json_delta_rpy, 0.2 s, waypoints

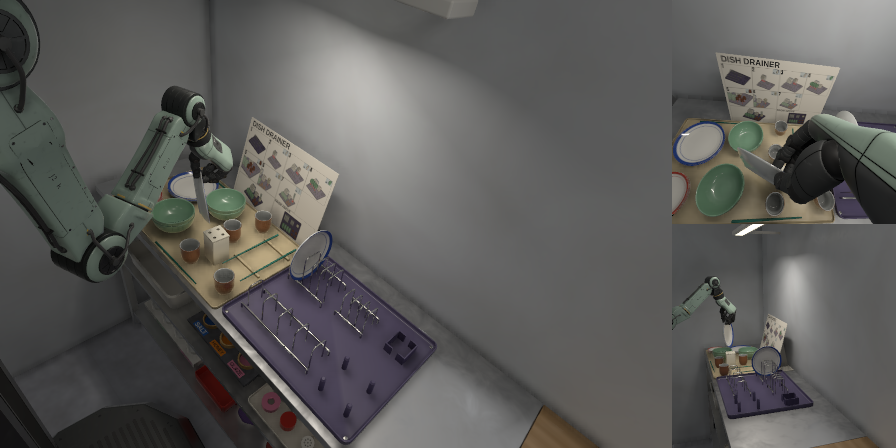R 466 239 1096, -22 41 -88, 90 -26 -35, 0, tips 19 47 147, 31 65 149, 8 66 149, -13 52 67. Base. Camera 60 -622 1729, 59 51 -63, 74 -65 16

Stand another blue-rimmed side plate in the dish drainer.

{"arm": {"position": {"x": -4.7, "y": -53.3, "z": 5.4}, "rotation": {"roll": 2.9, "pitch": 1.4, "yaw": -8.0}, "thumb": {"thumb_x": 1.6, "thumb_y": 11.5, "thumb_z": -4.1}, "index": {"index_x": -1.7, "index_y": -8.0, "index_z": -3.1}, "middle": {"middle_x": -0.5, "middle_y": -6.5, "middle_z": -3.1}, "ring": {"ring_x": 0.0, "ring_y": 0.0, "ring_z": -0.1}}}
